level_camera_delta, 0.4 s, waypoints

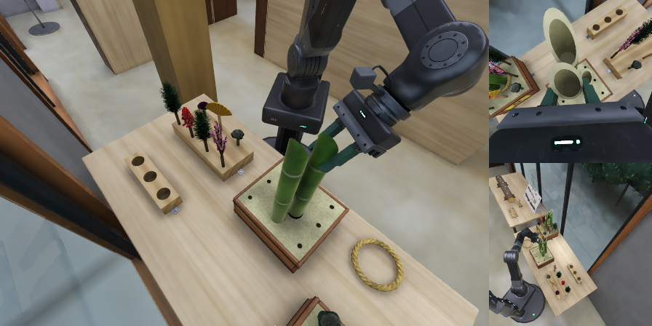R 153 347 262, -56 82 -13, -22 0 98, 43. Camera 736, 0 82 58, 100 0 0

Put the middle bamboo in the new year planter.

R501526500500500500489
